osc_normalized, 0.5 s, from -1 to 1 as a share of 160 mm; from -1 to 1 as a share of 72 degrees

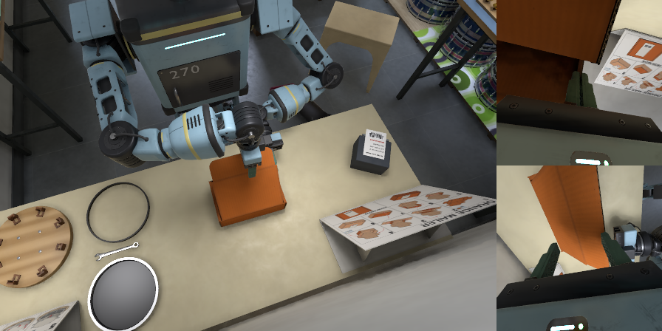R 413 52 1080, 6 -2 -100, -100 7 -6, 71. L 411 144 955, 99 -6 -10, 6 100 0, 2. Base. Camera 761 -57 1873, -39 12 -91, 31 95 -1

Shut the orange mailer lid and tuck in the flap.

[-0.108, 0.011, -0.235, -0.001, -0.002, 0.005, -0.27, 0.000, 0.000, 0.000, 0.000, 0.000, 0.000, 1.00, 0.000, 0.000, 0.000]
